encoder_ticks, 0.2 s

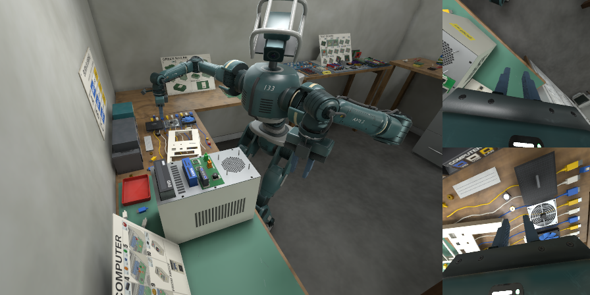R joints 99 95 -102 106 -93 86 41, 352 -502 131, 4 -2 -100, -49 -87 -1, 29. L joints 127 71 -102 99 106 -110 38, 400 390 326, 0 0 -100, -14 99 0, 27. Torso joints 340. Base. Camera 892 563 759, -56 -57 -60, -72 69 2
3179,3124,892,3256,993,3025,2516,29,3491,2851,887,3179,3257,791,2486,27,340,0,0,2048

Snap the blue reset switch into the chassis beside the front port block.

3168,3153,880,3169,993,3004,2406,29,3494,2848,889,3175,3259,786,2486,27,336,0,0,2048
